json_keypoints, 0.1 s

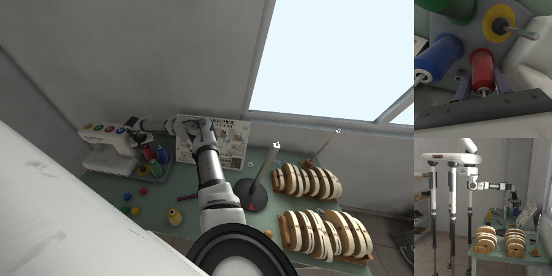R 529 600 847, 11 16 -98, -83 56 0, 46. Base. Head 29 46. Camera 241 38 1479, 61 33 -72, 48 -88 0
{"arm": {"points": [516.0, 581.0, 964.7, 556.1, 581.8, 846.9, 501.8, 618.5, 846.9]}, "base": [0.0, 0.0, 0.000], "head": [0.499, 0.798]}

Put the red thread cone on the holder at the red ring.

{"arm": {"points": [516.6, 580.1, 963.7, 562.3, 577.0, 845.9, 496.5, 621.6, 846.0]}, "base": [0.0, 0.3, 0.000]}
